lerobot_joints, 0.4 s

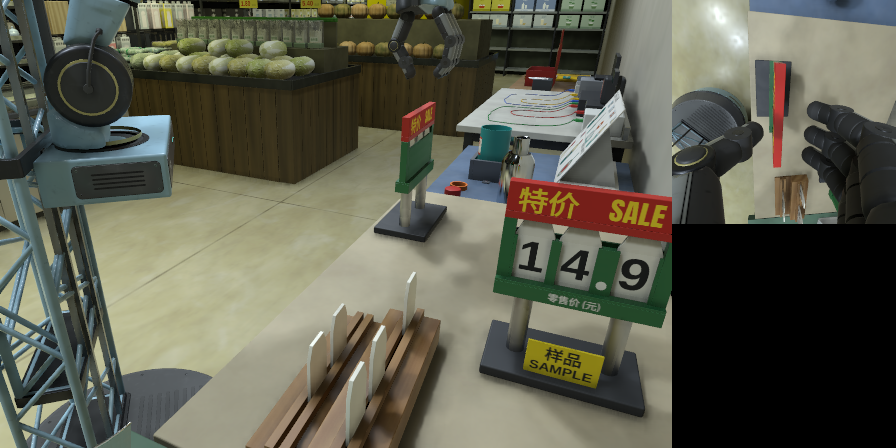R joints -4 20 0 98 -6 59 49, 717 21 354, 8 -8 -99, 74 -66 11, 47, tips 0 -36 176, 30 34 178, 0 34 178, -30 34 178. Torso joints 506. Camera 228 -975 466, 25 88 -40, 96 -28 0
{"j1.pos": -4.0, "j2.pos": 19.6, "j3.pos": -0.1, "j4.pos": 97.7, "j5.pos": -5.8, "j6.pos": 58.6, "j7.pos": 48.5, "grip.pos": 31, "thumb_x.pos": 0.0, "thumb_y.pos": -36.1, "thumb_z.pos": 175.8, "index_x.pos": 30.3, "index_y.pos": 33.8, "index_z.pos": 177.6, "middle_x.pos": 0.0, "middle_y.pos": 33.8, "middle_z.pos": 177.7, "ring_x.pos": -30.3, "ring_y.pos": 34.2, "ring_z.pos": 178.0, "t1.pos": 506.4}

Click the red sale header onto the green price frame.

{"j1.pos": -4.0, "j2.pos": 19.1, "j3.pos": -0.2, "j4.pos": 96.7, "j5.pos": -5.7, "j6.pos": 60.3, "j7.pos": 48.3, "grip.pos": 32, "thumb_x.pos": 0.0, "thumb_y.pos": -36.5, "thumb_z.pos": 175.5, "index_x.pos": 30.3, "index_y.pos": 34.0, "index_z.pos": 177.5, "middle_x.pos": 0.0, "middle_y.pos": 34.0, "middle_z.pos": 177.6, "ring_x.pos": -30.3, "ring_y.pos": 34.2, "ring_z.pos": 177.9, "t1.pos": 506.4}
